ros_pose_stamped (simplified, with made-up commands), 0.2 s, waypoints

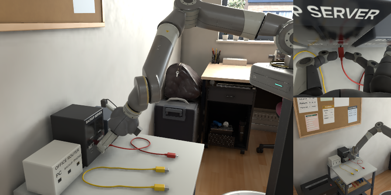R 718 -43 41, 44 -37 -82, -57 -82 6, 17, tips 0 -25 156, 30 126 155, 0 16 160, -30 126 156. Base. Camera 739 755 468, -19 -93 -30, -98 20 1
pose: {position: {x: 0.7180, y: -0.0433, z: 0.0415}, orientation: {x: 0.913, y: -0.275, z: 0.278, w: 0.117}}
gripper: {position: 0.0172}
thumb: {thumb_x: 0.0000, thumb_y: -0.0245, thumb_z: 0.1558}
index: {index_x: 0.0303, index_y: 0.1264, index_z: 0.1554}
middle: {middle_x: 0.0000, middle_y: 0.0160, middle_z: 0.1600}
ring: {ring_x: -0.0303, ring_y: 0.1263, ring_z: 0.1555}
base: {forward: 0.0000, left: 0.0000, turn_left: 0.000}

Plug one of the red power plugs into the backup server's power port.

pose: {position: {x: 0.7043, y: -0.0355, z: 0.0374}, orientation: {x: 0.913, y: -0.276, z: 0.274, w: 0.127}}
gripper: {position: 0.0189}
thumb: {thumb_x: 0.0000, thumb_y: -0.0231, thumb_z: 0.1559}
index: {index_x: 0.0303, index_y: 0.1258, index_z: 0.1556}
middle: {middle_x: 0.0000, middle_y: 0.0197, middle_z: 0.1590}
ring: {ring_x: -0.0303, ring_y: 0.1258, ring_z: 0.1555}
